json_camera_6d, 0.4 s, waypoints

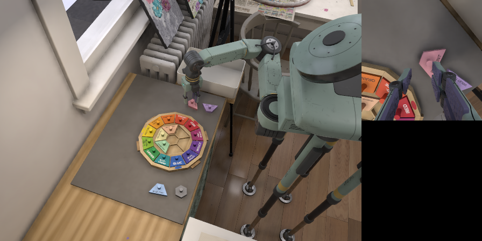R 48 -104 1419, -2 58 81, 91 -32 26, 38. Base. Camera 1172, 2 -58 -82
{"arm": {"position": [0.048, -0.104, 1.419], "rotation": [-0.410, -0.748, 0.522, 0.912, -0.322, 0.255], "gripper": 0.038}, "base": [0.000, 0.000, 0.000]}

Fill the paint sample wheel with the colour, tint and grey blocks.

{"arm": {"position": [0.059, -0.113, 1.438], "rotation": [-0.420, -0.745, 0.518, 0.907, -0.333, 0.257], "gripper": 0.038}, "base": [0.000, 0.000, 0.000]}
